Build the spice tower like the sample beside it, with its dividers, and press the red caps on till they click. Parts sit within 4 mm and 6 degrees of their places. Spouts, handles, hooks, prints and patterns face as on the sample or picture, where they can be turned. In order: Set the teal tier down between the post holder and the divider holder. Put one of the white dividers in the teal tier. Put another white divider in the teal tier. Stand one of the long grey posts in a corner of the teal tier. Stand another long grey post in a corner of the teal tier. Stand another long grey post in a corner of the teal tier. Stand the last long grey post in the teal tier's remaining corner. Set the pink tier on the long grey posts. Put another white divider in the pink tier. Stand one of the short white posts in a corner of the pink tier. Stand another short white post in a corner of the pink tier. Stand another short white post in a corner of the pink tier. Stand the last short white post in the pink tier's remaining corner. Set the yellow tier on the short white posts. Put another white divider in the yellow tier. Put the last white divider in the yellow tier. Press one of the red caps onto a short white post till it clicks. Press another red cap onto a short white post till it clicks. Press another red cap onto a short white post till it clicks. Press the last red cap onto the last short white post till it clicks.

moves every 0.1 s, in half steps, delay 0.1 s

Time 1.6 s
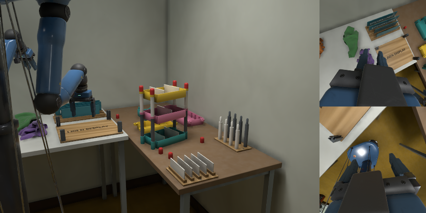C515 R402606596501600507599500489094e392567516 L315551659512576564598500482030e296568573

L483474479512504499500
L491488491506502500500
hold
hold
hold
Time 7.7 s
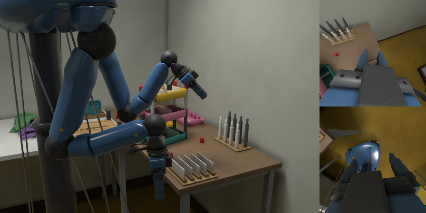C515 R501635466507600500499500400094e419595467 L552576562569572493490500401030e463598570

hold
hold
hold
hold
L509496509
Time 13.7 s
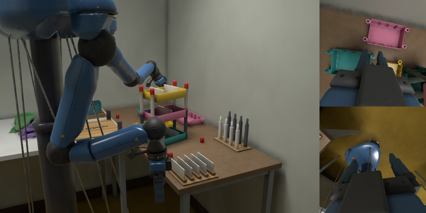C515 R501636466507600500499500400094e419596467 L511615729546586521542500409030e459570640

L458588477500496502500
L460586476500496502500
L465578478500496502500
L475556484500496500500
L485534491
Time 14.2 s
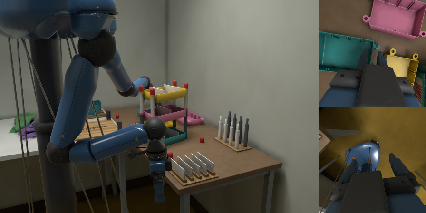C515 R501636466507600500499500400094e419596467 L501638723545587523545500411030e453579632

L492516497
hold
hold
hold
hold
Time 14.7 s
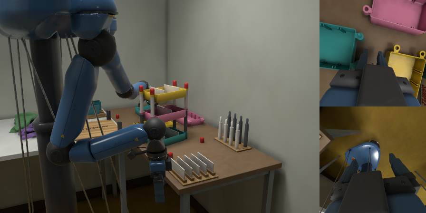C515 R501636466507600500499500400094e419596467 L499641722545586523546500411030e453580632

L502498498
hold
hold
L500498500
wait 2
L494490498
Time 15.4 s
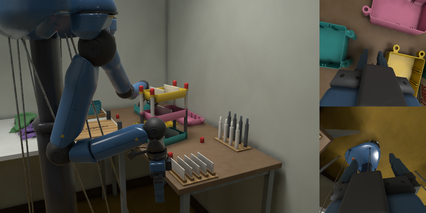C515 R501636466507600500499500400094e419596467 L499641722545586523546500411030e453580632

L484480497
L472468496
L464458496
L470462496498500502500
L480476497
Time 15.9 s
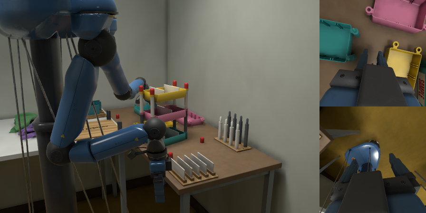C515 R501636466507600500499500400094e419596467 L493633721545586523546500411030e449583630

L490488499
hold
hold
hold
hold
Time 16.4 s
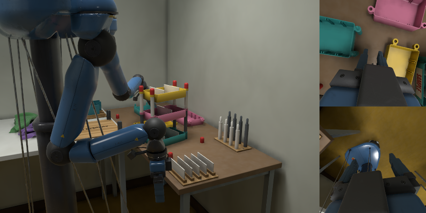C515 R501636466507600500499500400094e419596467 L491631721544587523546500411030e449583629

B502508500
B504521500
B506533500
B507540500
B507540500
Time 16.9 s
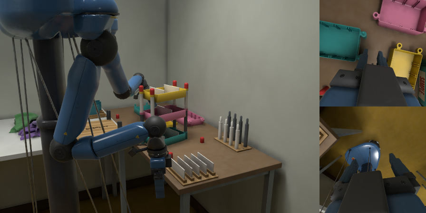C515 R501636478507600500499501400094e420596480 L491630733544587523546500411030e449583642

B506534500
B504521500
B502507500
hold
hold
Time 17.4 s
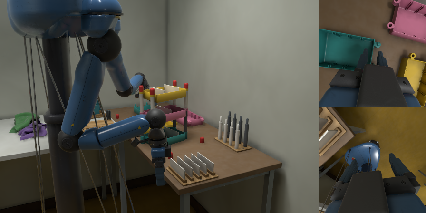C515 R502636490507600500499500400094e420596491 L492631745544587522546500411030e449583653

hold
hold
hold
hold
hold
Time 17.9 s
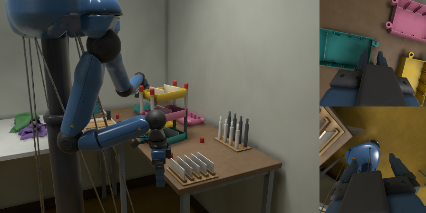C515 R502636490507600500499500400094e420596490 L491631745544587522546500411030e449583653

hold
hold
L500508500
L498522502
L498534502
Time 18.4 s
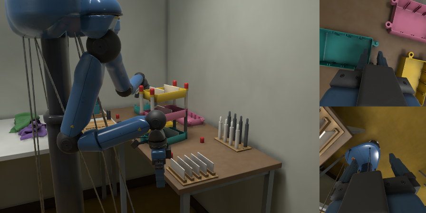C515 R502636489507600500499500400094e420596490 L491633744544587522546500411030e449583653

L498540500
L498534500502500498500
L498522500
L498510500
hold
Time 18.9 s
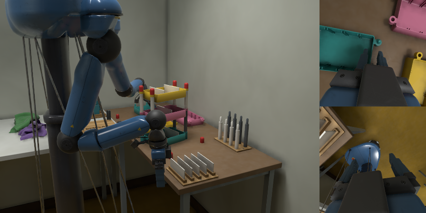C515 R502636489507600500499500400094e420596490 L491641744545586523546500411030e449583653

L500500500
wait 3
L498500500
L498500502
hold
hold
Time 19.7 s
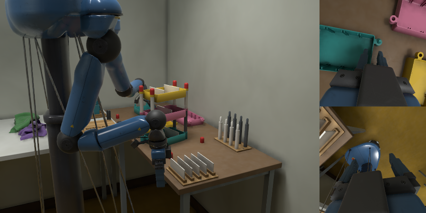C515 R502636489507600500499500400094e420596490 L491641745545586523546500411030e449583653

hold
L500512500
L500528500
L500542500
L500548498
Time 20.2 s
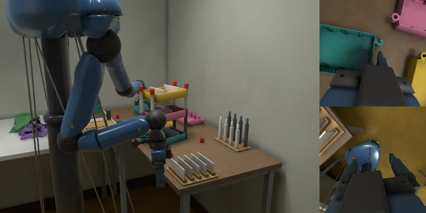C515 R502636489507600500499500400094e420596490 L491647745545586523546500411030e449582654

L500540498
L500528500
L498514500500500502500
hold
hold
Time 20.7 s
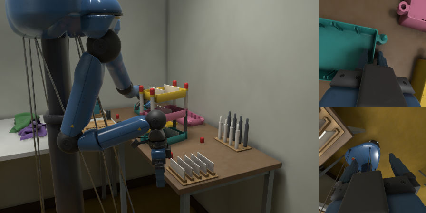C515 R502636489507600500499500400094e420596490 L491653745544587523545500411030e450580656

L500500500500500500470
hold
hold
hold
hold
hold
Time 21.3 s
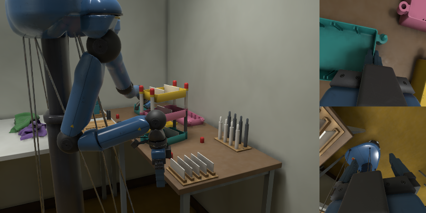C515 R502636489507600500499500400094e420596490 L491653745544587523545500411007e450580656

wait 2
L500484500
L504468498498500500500
L522448499494500502500
L544434495490502507500
L563432490485504511500
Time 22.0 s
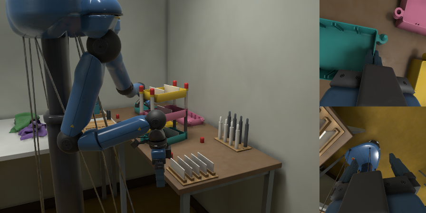C515 R502636489507600500499500400094e420596490 L494646744543588519546497411007e452579656

L577436483481504513500
L583438479481502515500
L581438475483502517500
L578438469485502515500
L576438461487500515500
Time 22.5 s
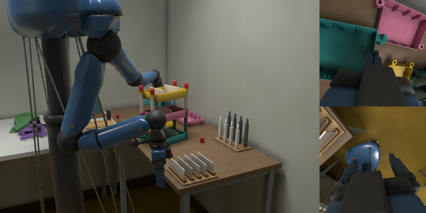C515 R502636489507600500499500400094e420596490 L515628738530595501545487412007e468565664

L575442455489500515500
L577444453493500514500
L575448447495500514500
L573452443495500514500
L572454439497500512500
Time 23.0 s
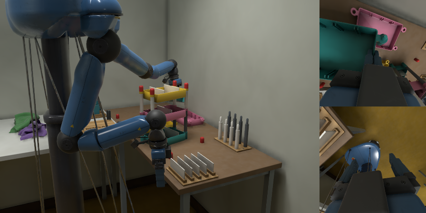C515 R502636489507600500499500400094e420596490 L536614724517598492548485414007e484556662

L570456437497500512500
L568462432499498512500
L566464428501498510500
L565468424503500510500
L563468424503500510500
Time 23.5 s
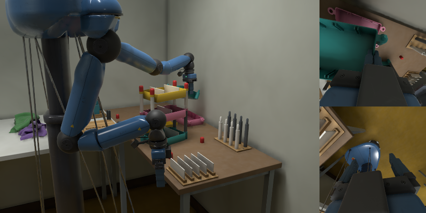C515 R502636489507600500499500400094e420596490 L555603705506599490551489415007e497552653

L561470422503498508500
L559474418504498508500
L553480414504500508500
L550482411504500506500
L548486409506498504500
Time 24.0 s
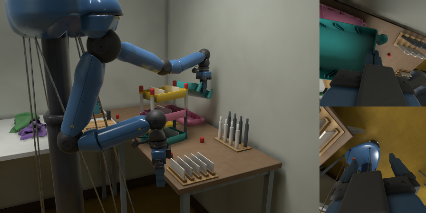C515 R502636489507600500499500400094e420596490 L572597682499600494553495415007e507551641

L546488407508498503500
L544488407506500504500
L542488405506500502500
L536494404508498501500
L532500402508498499500
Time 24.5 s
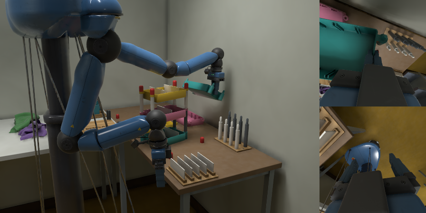C515 R502636489507600500499500400094e420596490 L584594656497600500554501416007e514553625

L528502400508500499500
L526502400508500499500
L524506400508500497500
L522510398508500496500
L518512399508500496500
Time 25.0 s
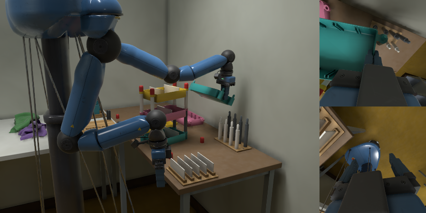C515 R502636489507600500499500400094e420596490 L592596625500600507555506417007e516558608

L514516399508500496500
L510522399508500494500
L508524401509500491500
L506530401509500491500
L506534403509500491500
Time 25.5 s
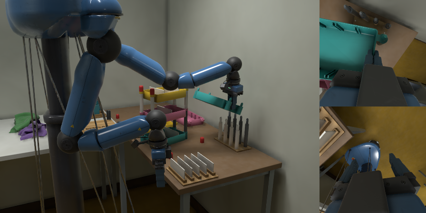C515 R502636489507600500499500400094e420596490 L595602599506599514556508418007e513563592

L502542408509502489500
L500546410509504487500
L497554414509504487500
L497560418509506485500
L495568426509508483500
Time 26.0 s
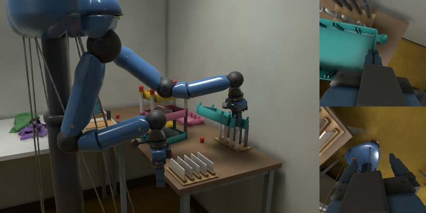C515 R502636489507600500499500400094e420596490 L595616574518596521555508417007e506570579

L494572432509510483500
L492578438509512483500
L491576446509512485500
L492546468505508492500
L497512490
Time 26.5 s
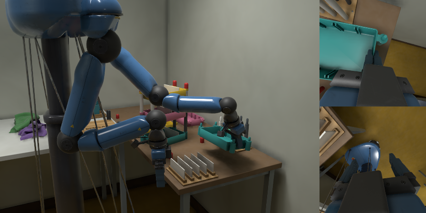C515 R502636489507600500499500400094e420596490 L593637557535590525548506412007e498576572

hold
hold
hold
hold
L495532480506508494500
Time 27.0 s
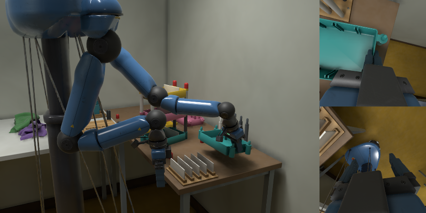C515 R502636489507600500499500400094e420596490 L593637556536590525547505412007e498576572

L490562465507514490500
L488560471505510492500
L495538486504504496500
L498524496
L498516500
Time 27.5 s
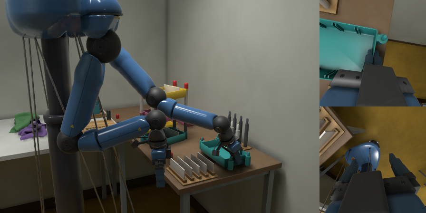C515 R502636489507600500499500400094e420596490 L592650551543587525541506409007e497576568

L498514500
L498512500
L498506500
hold
hold
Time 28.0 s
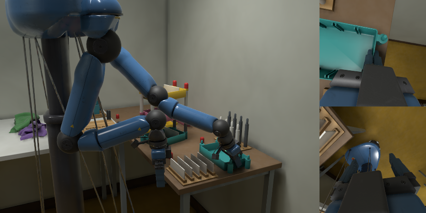C515 R502636489507600500499500400094e420596490 L592653551544586525541505409007e498574568

hold
hold
L498500502500500500523
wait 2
L498500500
hold
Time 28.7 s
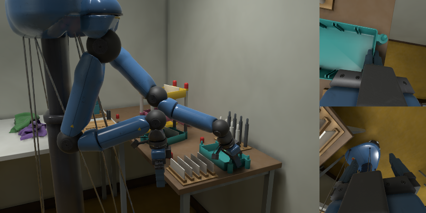C515 R502636489507600500499500400094e420596490 L591653551544586524541505409028e498575568

hold
L500492500
L500478500
L500460502
L498442502500502500500
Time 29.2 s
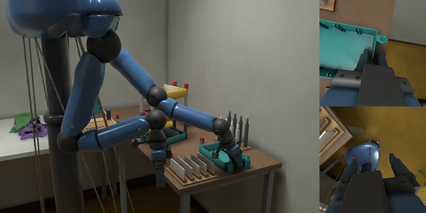C515 R502636489507600500499500400094e420596490 L592650551544586525541505409030e496577569

L490446507500510502490
L479466515498520502500
L469484520498528502500
L463492518498534504500
L461494515498536504500
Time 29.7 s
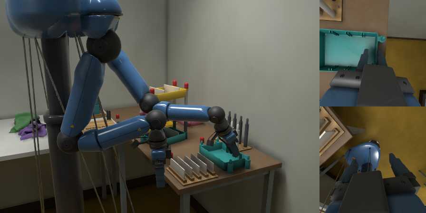C515 R502636489507600500499500400094e420596490 L586640554546588516525505403020e485588577

L460496509500536502500
L460494503500536502500
L460492497498536504500
L457492491498536504500
L457492485500536502500
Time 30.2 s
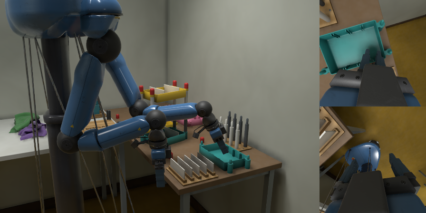C515 R502636489507600500499500400094e420596490 L575638555545589499489504401020e473596584

L457490481500536502500
L456488477500536504500
L454490475500536504500
L454492475498536502500
L454494475498536502500
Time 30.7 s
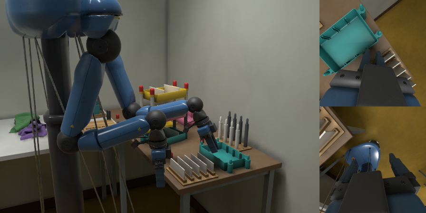C515 R502636489507600500499500400094e420596490 L562635549540590483455503411020e465599586

L454496475500536504500
L454498475500536504500
L452500475500536502500
L452502475500536502500
L452504477500536504500
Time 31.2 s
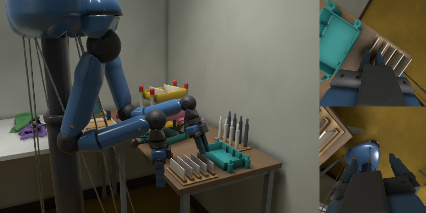C515 R502636489507600500499500400094e420596490 L549635542530591471427502432020e459601588

L455504479500534502500
L457504479498534502500
L465506482498528502500
L475506490500518502500
L486502495500510502500
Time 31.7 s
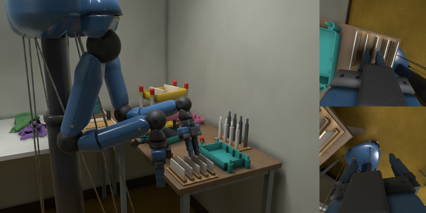C515 R502636489507600500499500400094e420596490 L538636537518591463410500456020e455601589

L496500498500504500500
hold
hold
L502512502
L502526504
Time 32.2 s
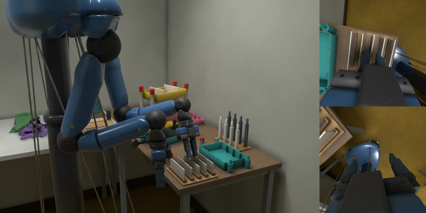C515 R502636489507600500499500400094e420596490 L537637537517591463409500459020e455601589

L500540504
L500546502
L500540500
L500528500
L498514500
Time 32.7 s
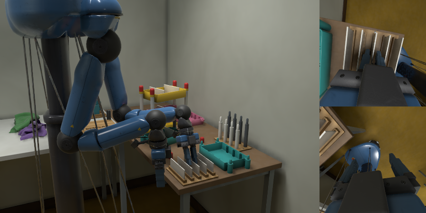C515 R502636489507600500499500400094e420596490 L537647537517591463409500459020e454602590

hold
L500500500
L500500500500500500480
hold
hold
hold
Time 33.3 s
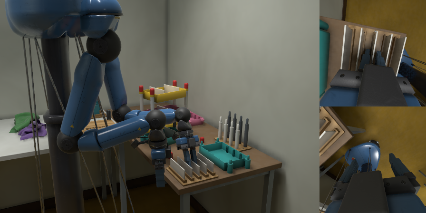C515 R502636489507600500499500400094e420596490 L537648537517591463409500459008e453602590

hold
hold
L500496500
L500486500
L502472498500498500500
L505456490500492500500
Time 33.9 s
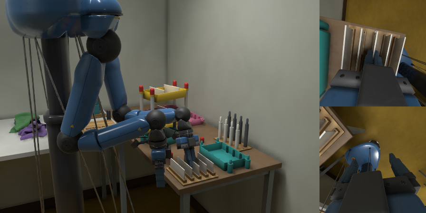C515 R502636489507600500499500400094e420596490 L537646537517591463409500459007e454602590

L509446481500486500500
L518450471500478500500
L524460462500470500500
L528470466500466502500
L530474474500466500500
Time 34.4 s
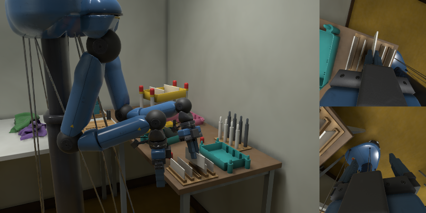C515 R502636489507600500499500400094e420596490 L541634530524591467419500441007e460600585

L531476484500466500500
L532478494500464500500
L534484504500464500500
L535488514500466500500
L537488522500466500500
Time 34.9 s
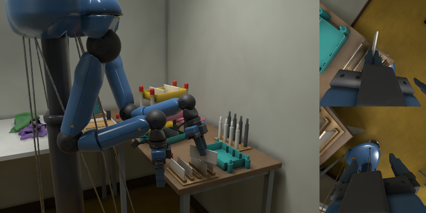C515 R502636489507600500499500400094e420596490 L551629528533592477444500417007e466597580

L538494530500464500500
L540496538500464500500
L541498544500466500500
L541498549500466500500
L541500549500466500500
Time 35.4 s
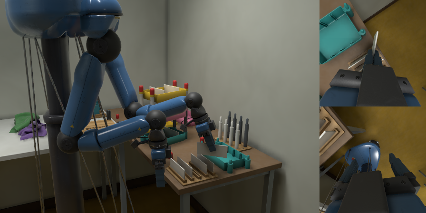C515 R502636489507600500499500400094e420596490 L562627537538592489475499403007e472595579

L541502549500466502500
L541500549502464502500
L541502549502464500500
L541502547500466500500
L541508546500466500500
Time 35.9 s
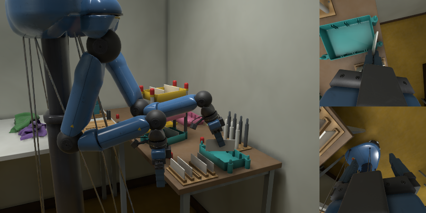C515 R502636489507600500499500400094e420596490 L574628551539592503509500400007e480591579

L543514541502466498500
L544518537502468498500
L540522530500470498500
L527522520500478498500
L515520509500488498500
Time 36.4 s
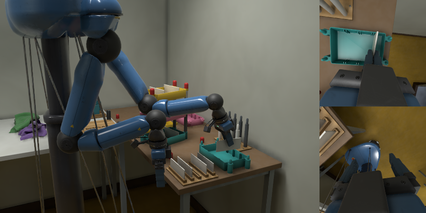C515 R502636489507600500499500400094e420596490 L585633561537592515538500408007e489586579

L506514504
L500508500
L498504500
hold
L500502500
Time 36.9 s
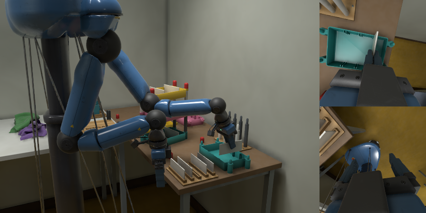C515 R502636489507600500499500400094e420596490 L587636562537591516541499409007e489585579

hold
hold
hold
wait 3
L500504500502500496500
L498508500503500492500
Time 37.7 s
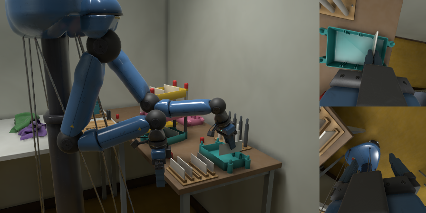C515 R502636489507600500499500400094e420596490 L587637562538591517541499409007e489586579

L496510500503500492500
L498510500
L498508498
L496506498
L498506500500500502500
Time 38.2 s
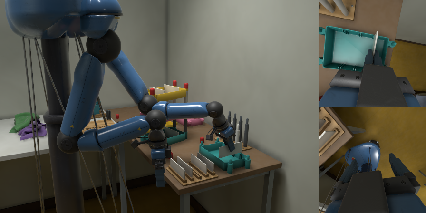C515 R502636489507600500499500400094e420596490 L586639562541589518541499409007e486587579

L500506500498500504500
L500504500496500504500
L500504500498500504500
L502508500498500504500
L502510500498500504500
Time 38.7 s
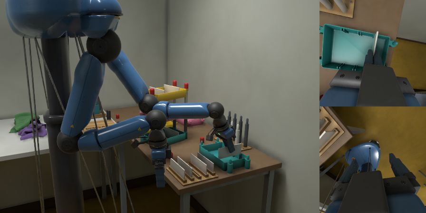C515 R502636489507600500499500400094e420596490 L586641562538591517541499409007e488586579

L500506502
hold
hold
hold
L500514498
